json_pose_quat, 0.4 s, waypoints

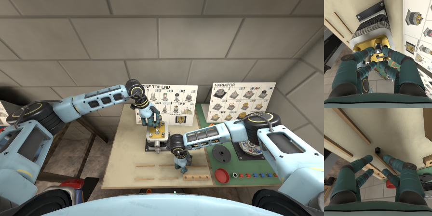R 256 -129 848, -20 -28 -94, 82 -58 0, 21, tips 18 -19 131, 19 19 131, -19 18 131, -19 -19 131. L 426 43 1024, -15 -30 -94, 92 -38 -2, 14, tips 19 15 130, 19 -15 131, -19 -10 129, -19 10 129. Base. Head 0 52. Camera 130 0 1527, 62 0 -79, 0 -100 0
{"right": {"position": [0.256, -0.129, 0.848], "rotation": [0.079, 0.875, 0.453, -0.154], "gripper": 0.021, "thumb": [0.018, -0.019, 0.131], "index": [0.019, 0.019, 0.131], "middle": [-0.019, 0.018, 0.131], "ring": [-0.019, -0.019, 0.131]}, "left": {"position": [0.426, 0.043, 1.024], "rotation": [0.084, 0.817, 0.551, -0.147], "gripper": 0.014, "thumb": [0.019, 0.015, 0.130], "index": [0.019, -0.015, 0.131], "middle": [-0.019, -0.010, 0.129], "ring": [-0.019, 0.010, 0.129]}, "base": [0.000, 0.000, 0.000], "head": [-0.001, 0.901]}

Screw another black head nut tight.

{"right": {"position": [0.256, -0.129, 0.847], "rotation": [0.080, 0.876, 0.451, -0.153], "middle": [-0.019, 0.017, 0.131], "ring": [-0.019, -0.018, 0.131]}, "left": {"position": [0.442, 0.045, 1.024], "rotation": [0.151, 0.427, 0.887, -0.087], "gripper": 0.017, "thumb": [0.019, 0.016, 0.131], "index": [0.019, -0.017, 0.131], "middle": [-0.019, -0.016, 0.131], "ring": [-0.019, 0.016, 0.131]}, "head": [0.002, 0.896]}
